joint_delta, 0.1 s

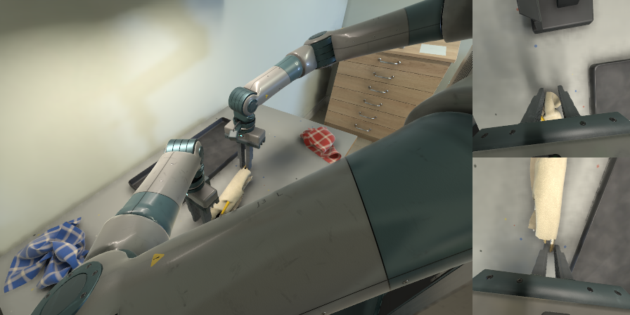R joints 67 8 -95 85 -112 81 -17, 556 54 793, 0 0 -100, 99 12 0, 16. L joints 59 54 -86 108 66 -76 -35, 522 319 796, 0 0 -100, 100 -2 0, 36. Torso joints 774. Base. Camera 194 531 1378, 48 -56 -67, -79 -61 -5

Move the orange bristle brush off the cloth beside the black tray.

R500500500499501500499499 L500499499501498499502500 B500500500
